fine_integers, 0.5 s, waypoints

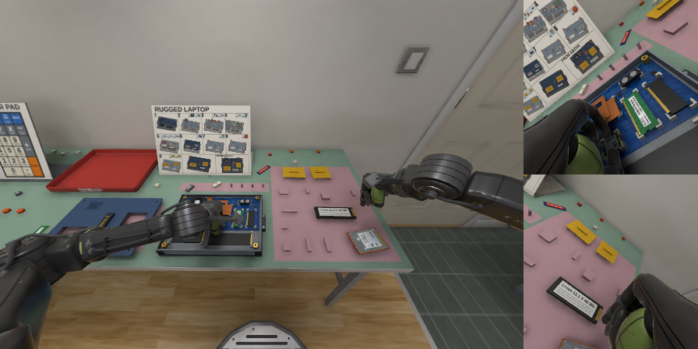R 427 -304 914, -3 -1 -100, 100 -1 -3, 0, tips 21 44 80, 17 48 125, 6 43 75, -10 41 66, -22 38 60. L 429 143 799, 3 0 -100, -100 -2 -3, 8, tips 18 -30 106, 18 -62 106, 6 -44 64, -10 -42 57, -22 -41 52. Base. Head 0 42. Camera 100 -1 1321, 74 0 -67, 0 -100 0
42742,-30361,91381,-22192,-22023,390,0,2100,4423,8040,1714,4806,12461,614,4341,7461,-1001,4061,6578,-2194,3832,5975,42869,14298,79934,-22214,21863,-374,801,1779,-3034,10636,1800,-6230,10627,630,-4439,6442,-1040,-4181,5725,-2165,-4128,5216,0,0,0,0,7342

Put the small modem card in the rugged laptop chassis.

42848,-30345,91344,-22179,-22008,433,0,2108,4443,7994,1695,4792,12481,615,4319,7478,-1008,4022,6639,-2181,3823,6031,42765,14346,78953,-22245,21838,-337,360,1794,-3238,10496,1888,-5943,10605,631,-4447,6443,-1040,-4282,5725,-2127,-4127,5211,12,-7,-2,6,7339
